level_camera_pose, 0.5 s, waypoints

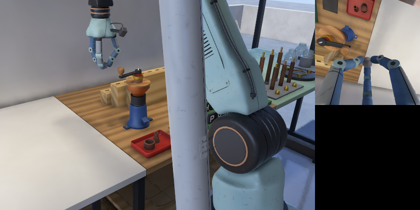R -172 280 926, 1 100 0, -90 1 -43, 18, tips 0 -18 146, 15 8 146, -15 8 146. Base. Camera 552, 1 42 91, 100 -3 0
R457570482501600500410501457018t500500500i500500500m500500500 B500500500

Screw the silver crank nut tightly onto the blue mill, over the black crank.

R479567499501600500494500400004t500509496i488493493m511494494
